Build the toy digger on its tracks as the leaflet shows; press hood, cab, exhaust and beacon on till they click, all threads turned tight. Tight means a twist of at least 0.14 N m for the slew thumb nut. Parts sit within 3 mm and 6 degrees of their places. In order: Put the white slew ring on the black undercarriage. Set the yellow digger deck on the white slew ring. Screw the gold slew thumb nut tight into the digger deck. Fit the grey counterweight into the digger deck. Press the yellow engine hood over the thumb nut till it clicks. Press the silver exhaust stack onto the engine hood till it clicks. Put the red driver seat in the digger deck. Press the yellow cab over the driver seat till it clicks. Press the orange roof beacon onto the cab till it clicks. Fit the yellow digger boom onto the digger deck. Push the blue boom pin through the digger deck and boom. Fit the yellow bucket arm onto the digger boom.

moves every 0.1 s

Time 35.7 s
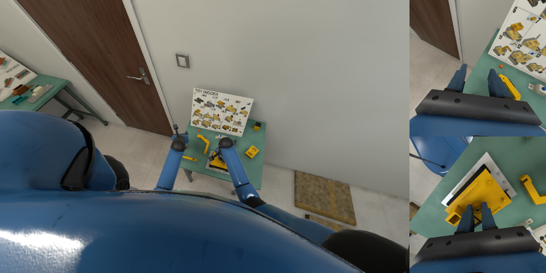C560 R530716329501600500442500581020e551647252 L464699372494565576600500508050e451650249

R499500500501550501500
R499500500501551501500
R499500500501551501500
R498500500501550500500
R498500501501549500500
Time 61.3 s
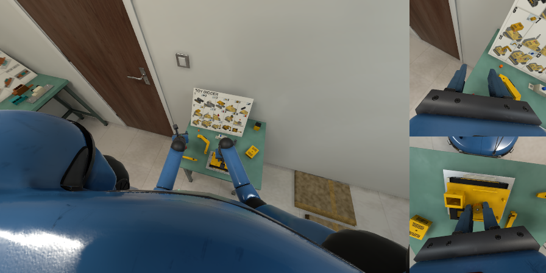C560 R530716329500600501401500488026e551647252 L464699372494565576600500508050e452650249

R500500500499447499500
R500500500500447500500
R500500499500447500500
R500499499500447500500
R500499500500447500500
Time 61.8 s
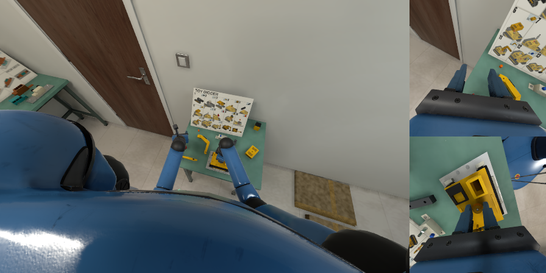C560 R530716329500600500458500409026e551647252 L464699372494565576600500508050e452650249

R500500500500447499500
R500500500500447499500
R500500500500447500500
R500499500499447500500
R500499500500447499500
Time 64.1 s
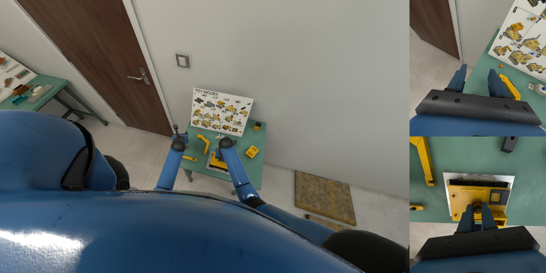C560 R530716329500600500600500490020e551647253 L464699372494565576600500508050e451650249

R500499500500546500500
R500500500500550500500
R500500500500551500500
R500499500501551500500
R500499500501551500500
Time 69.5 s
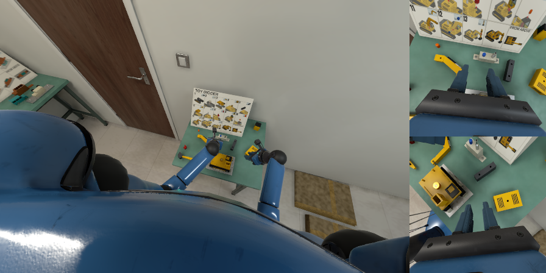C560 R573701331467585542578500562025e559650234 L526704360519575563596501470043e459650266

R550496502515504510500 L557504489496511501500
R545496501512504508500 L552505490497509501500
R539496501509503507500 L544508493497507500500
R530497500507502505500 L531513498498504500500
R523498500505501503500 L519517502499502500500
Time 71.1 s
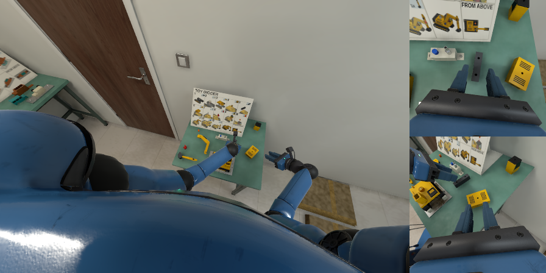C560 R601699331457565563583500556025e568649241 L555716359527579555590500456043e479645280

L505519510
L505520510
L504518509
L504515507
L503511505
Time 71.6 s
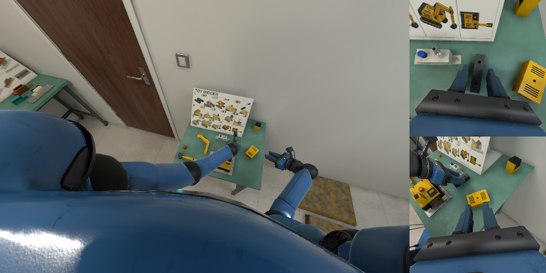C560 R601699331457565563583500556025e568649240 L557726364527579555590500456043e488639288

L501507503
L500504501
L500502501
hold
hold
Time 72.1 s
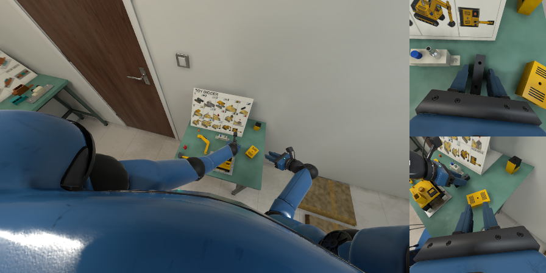C560 R601699331457565563583500556025e568649240 L558728365527579555590500456043e491636291

L500500500500500500467
hold
hold
L500499499
hold
hold
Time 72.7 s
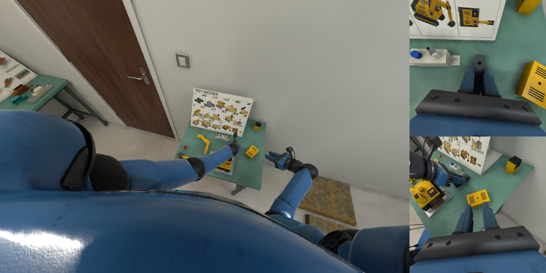C560 R601699331457565563583500556025e568649241 L558728365527579555590500456020e491637290

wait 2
L500494500
L500488500
L497479495500499500500
L493472488500498500500
L483472476500497500500
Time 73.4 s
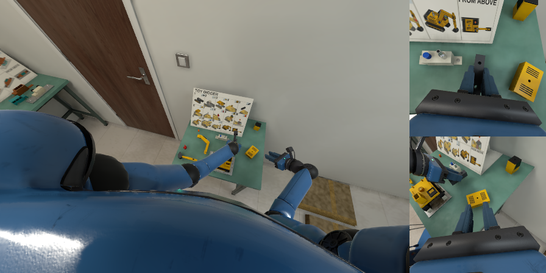C560 R601699331457565563583500556025e568649240 L557722363526579555590500457020e483642283

L474475466500496500500
L466478463500496500500
L459480465501495500500
L454482468501495500500
L453485472500495500500
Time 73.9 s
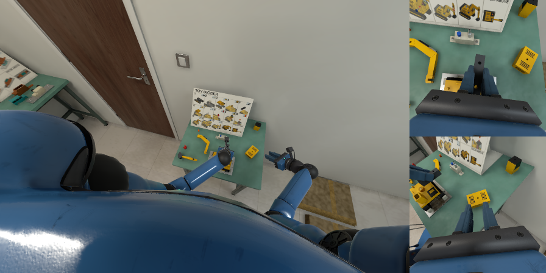C560 R601699331457565563583500556025e568649241 L536708343522579557594500465020e459650264

L456489478500495500500
L461492483
L472502489500498501500
L484512494
L493515497500499500500
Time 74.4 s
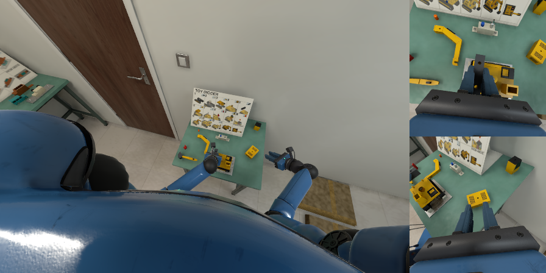C560 R601699331457565563583500556025e568649241 L519706335518579558595500470020e445649253

L498514499
L500509500
L500504500
hold
hold
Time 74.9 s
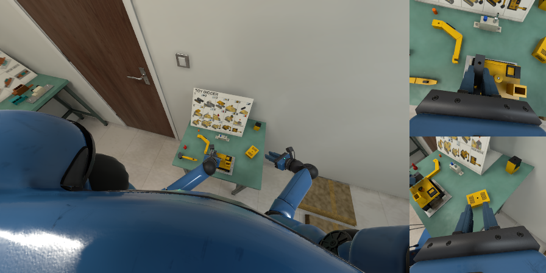C560 R601699331457565563583500556025e568649240 L518711335518579558595500470020e444649253

hold
L500500500
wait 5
L501500500
L502500500501501500500
L502501501501502500500
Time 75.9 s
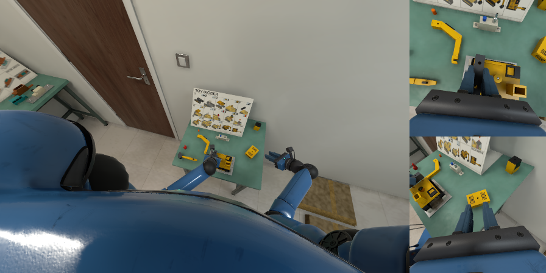C560 R601699331457565563583500556025e568649240 L518712335519579558595500469020e445650253

L501503500
L500504500
L500505500
L500506499
L501505500
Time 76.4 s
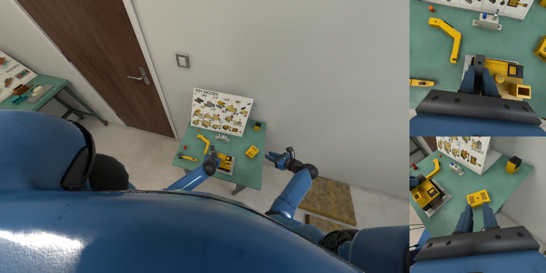C560 R601699331457565563583500556025e568649240 L519715335519579558595500469020e445650254

L501503500
hold
L500500499
hold
L500500499500500500510
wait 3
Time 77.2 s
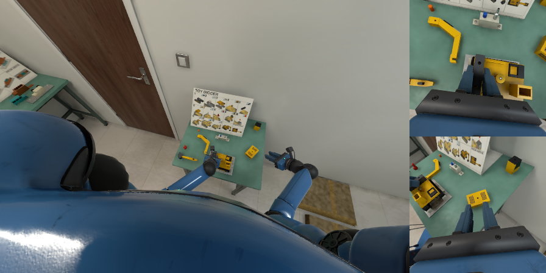C560 R601699331457565563583500556025e568649240 L519715335519579558595500469030e445650254

hold
L500500500
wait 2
L499495498
L498490496
L496483494501499500500
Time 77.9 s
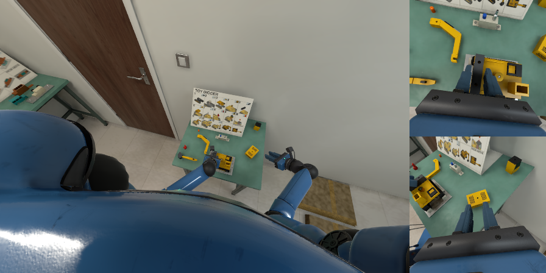C560 R601699331457565563583500556025e568649240 L518712333519579558595500469030e444649253

L491477495501498500500
L478478501502494499500
L464483510503489499500
L454489517505486499500
R499500501 L449492521506483499500
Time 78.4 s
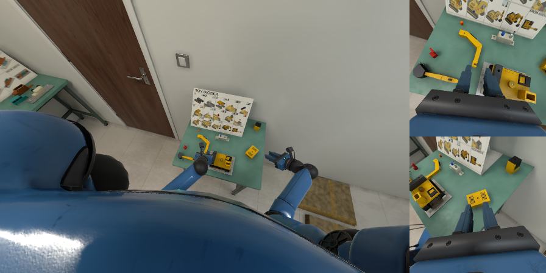C560 R601699331457565563583500556025e568649241 L500703338509575566599500487030e438648246

R497503504500499499500 L447494522506482500500
R495507509499496499500 L446494522506481500500
R491513517497492498500 L447494521507481501500
R487519522495490496540 L450495520506483502500
R487523520496491497540 L456496518505485501500
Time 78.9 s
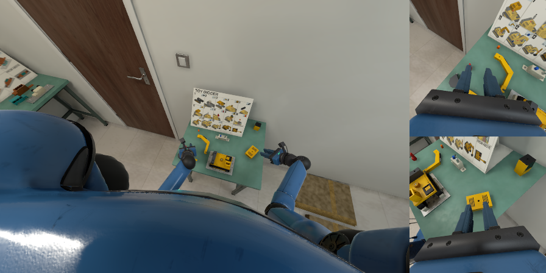C560 R596706339453569554575499566028e572648247 L472700349485568572598500520030e440647239

R489523515497494498540 L462496516504488501500
R493518509499498499540 L469497513503492501500
R496511504500500499540 L476497509502494501500
R498506502500500499530 L484498505502496501500
R499503501500500500500 L490499503501498501500
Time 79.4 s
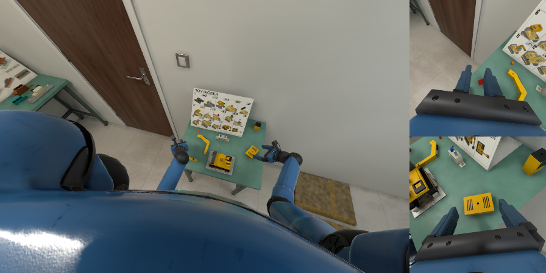C560 R593713343452571551573499569094e575646253 L458699355476564573595500532030e445647238

L496499502
hold
R500500500
hold
R499500500
R498503502
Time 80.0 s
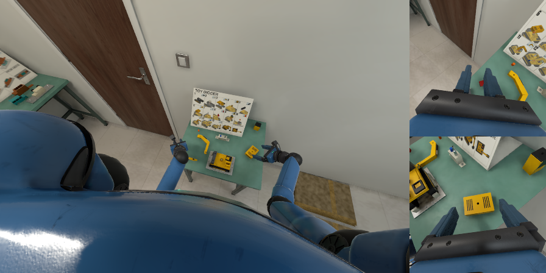C560 R593714343452571551573500569094e575646253 L458698355475564573595500532030e446647238

R496507504
R493513507
R491517510
R491518510500499500500
R492517508
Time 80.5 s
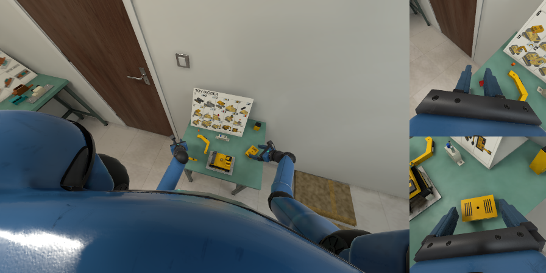C560 R589721347451571551572500569094e577644259 L458698355475564573595500532030e446647238

R494514506
R495510505
R496507503
R498504502
R499502501
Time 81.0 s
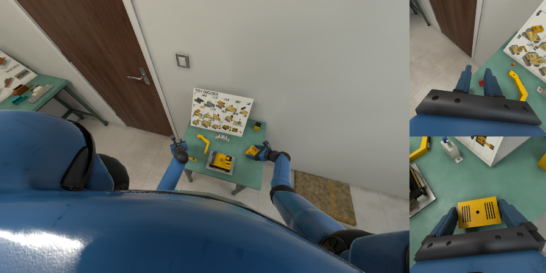C560 R587727350451571551572500570094e579641264 L458698355475564573595500532030e446647238

hold
R500500500
R500500500500500500483
hold
hold
hold
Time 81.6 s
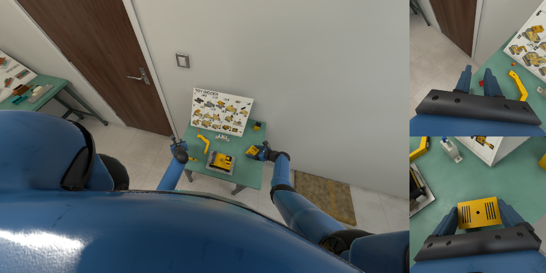C560 R586727350451571551572500570087e579641264 L458698355475564573595500532030e446647238

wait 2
R500494500
R498487500
R490480500500498500500
R480474500500495500500
R463475500500492500500 L499500500
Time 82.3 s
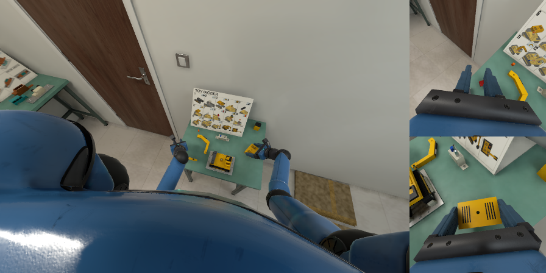C560 R582719350450571549569500572087e574644259 L458698355475564573595500532030e446647238

R449480499500489500500
R442482497501487500500
R442482494501486501500
R443482489500486501500
R444482485500486501500
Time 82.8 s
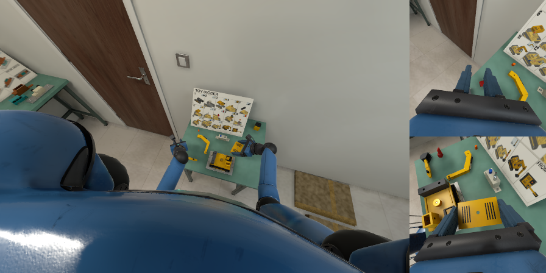C560 R552708347440571536551499586087e564647252 L458699355475564573595500532030e446647238

R447482479500487501500
R452483474500488501500
R461486472500490501500
R471490473500492500500
R482502480500495500500
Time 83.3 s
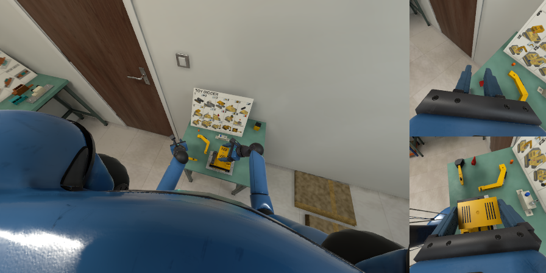C560 R528700334434572523532499595087e559650241 L458699355475564573595500532030e446647238

R492513489
R497515495500499501500
R500513498
R500508501
R500504501
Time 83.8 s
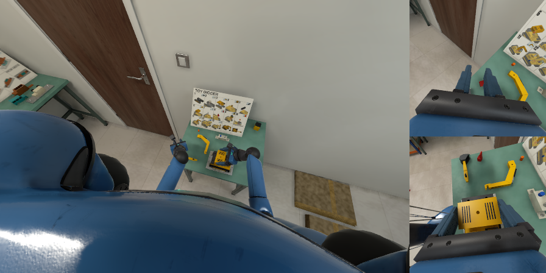C560 R525706331433571521530499596087e558650240 L458699355475564573595500532030e446647238

hold
hold
hold
R500502500
R500506500
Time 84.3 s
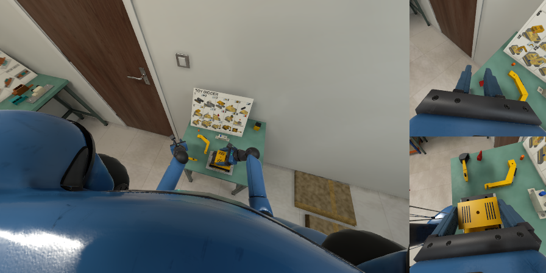C560 R525708331433571521530499596087e558650240 L458699355475564573595500532030e446647238

R500509500
R500510500
R500508500500500499500
R500505500
hold
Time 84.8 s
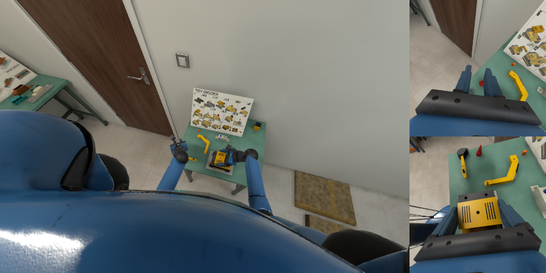C560 R525712331434572521530499596087e558650241 L458699355475564573595500532030e446647238

hold
hold
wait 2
R502499501499500504500
R503499501498501508500
R502500501
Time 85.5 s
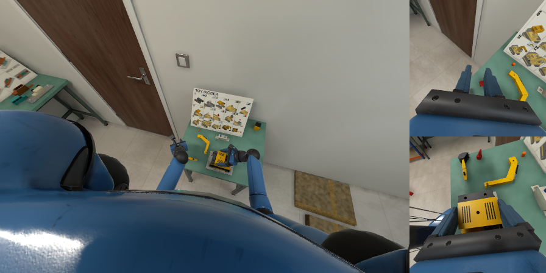C560 R526712331429567521530503595087e559649243 L458699355475564573595500532030e446647238

R501502500
hold
R499500499
R498500498
R497500498
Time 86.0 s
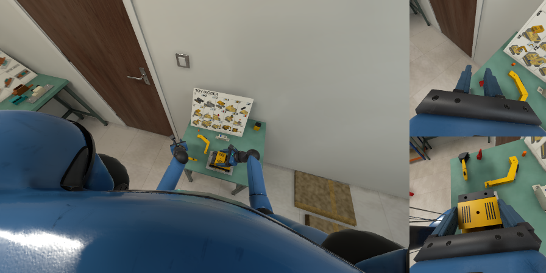C560 R526712331429567521530503595087e559649243 L458699355475564573595500532030e446647238

R498501499500500499500
R499501499501500497500
R499502499501500496500
R499502500501500496500
R500501500
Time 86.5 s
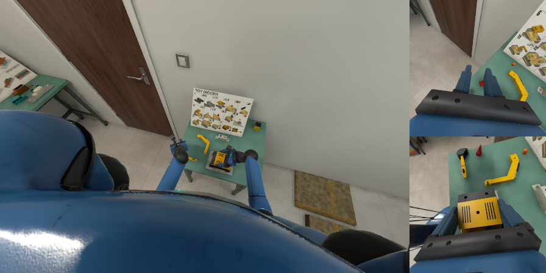C560 R525713331433571522530500595087e558650241 L458699355475564573595500532030e446647238

R501501500500500499500
hold
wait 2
R500501501
R500503501
R500505500
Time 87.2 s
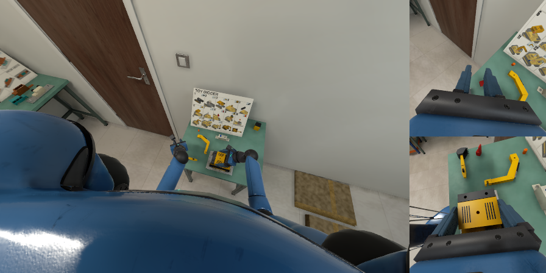C560 R525713331433571522530500595087e558650242 L458699355475564573595500532030e446647239

R500508500
R500510500
R499512500
R500501502500500500500
R501501501499500499500
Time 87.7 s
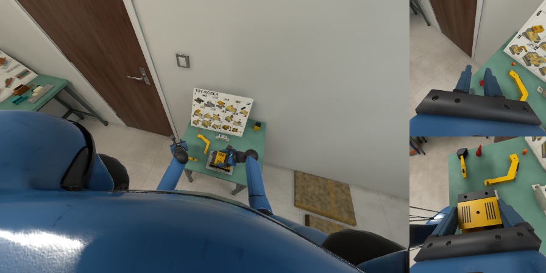C560 R526713331432570522530500595087e559649243 L458699355475564573595500532030e446647239

hold
R500501500
hold
hold
R500501500500500500510
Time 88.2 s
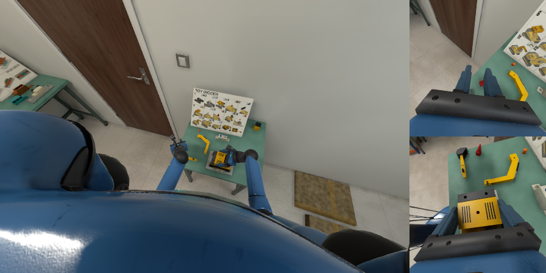C560 R525713331433571522530500595087e558650242 L458698355475564573595500532030e446647239

R500501500500500499500
hold
hold
hold
R500500500
L500500500
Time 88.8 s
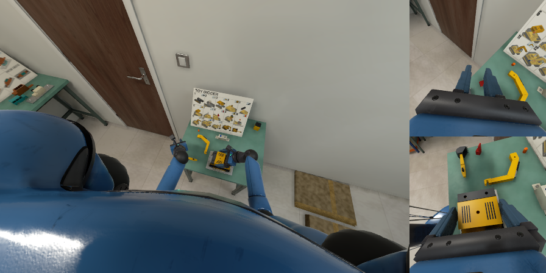C560 R525714331433571522530500595094e558650241 L458699355475564573595500532030e446647238

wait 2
R500499500
R500497500
R500494500
R500492500
R500491499
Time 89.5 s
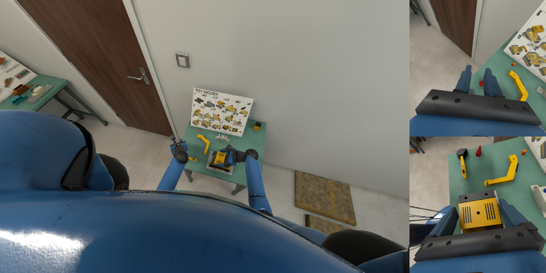C560 R525711331434572522531499595094e558650241 L458699355475564573595500532030e446647238

R500491499
R500493500
R500495500500500500460
R501498500500500500460
R501500500500500500460
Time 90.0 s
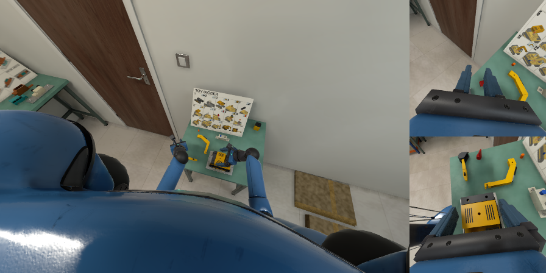C560 R526708331434572522531499595094e558650240 L458699355475564573595500532030e446647238

hold
hold
R500500499500500500460
R500500499500500500460
R500500500500500500460
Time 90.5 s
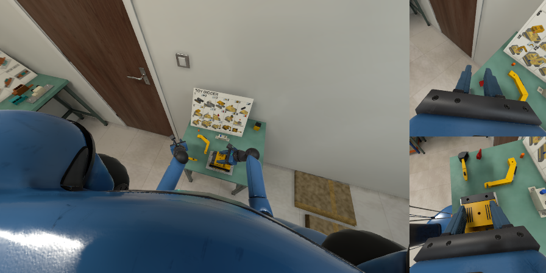C560 R526708331434572522531499595049e558650240 L458699355475564573595500532030e446647238

R500500500500500500465
hold
hold
hold
R500501500
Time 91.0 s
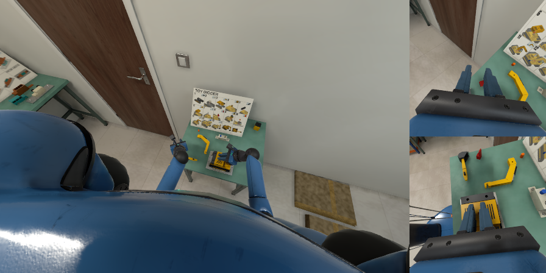C560 R526708331434572522531499595014e558650240 L458699355475564573595500532030e446647238

R500503500
R500504500
R500505500
R500506500
R499508500
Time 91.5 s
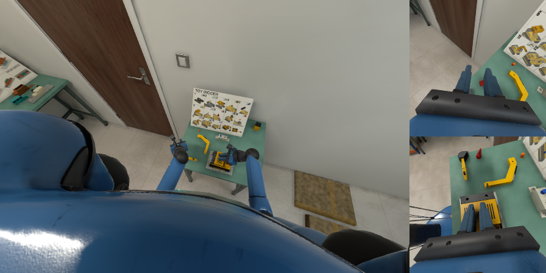C560 R526709331433571522530499595014e558650241 L458699355475564573595500532030e446647239

R499510500
R499512500
R499515500
R499517500
R500500502500500500500
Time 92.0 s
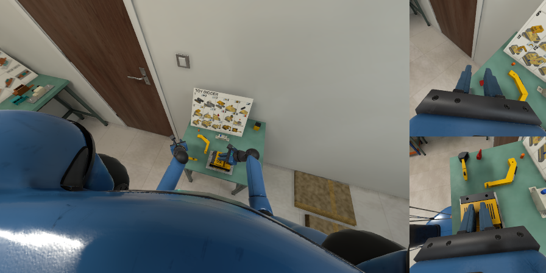C560 R526710332432570522530499595014e559650243 L458698356475564573595500532030e446647240

R500501501499500499500
hold
R500501500
hold
hold
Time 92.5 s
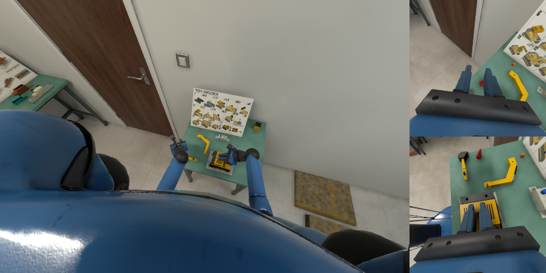C560 R526709331433571522530499595013e558650241 L458698355475564573595500532030e446647239

R500499499500500499500
R500496499
R500495500
R500495500
R500496499
